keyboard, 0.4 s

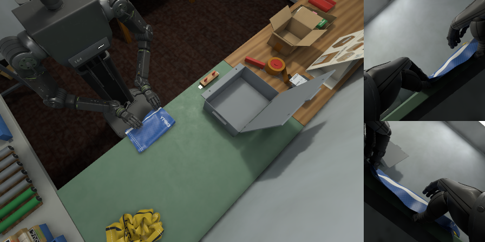R -247 937 329, 70 47 -54, 37 -88 -29, 55, tips 13 5 105, 18 73 105, 3 73 105, -11 74 102, -23 76 91. L -165 943 434, 45 54 -71, -29 84 45, 0, tips 12 -32 106, 16 -42 105, 3 -42 106, -11 -38 102, -23 -40 92. Base. Camera 951, 0 94 35, 100 1 0

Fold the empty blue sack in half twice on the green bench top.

R> a12 r15 s9
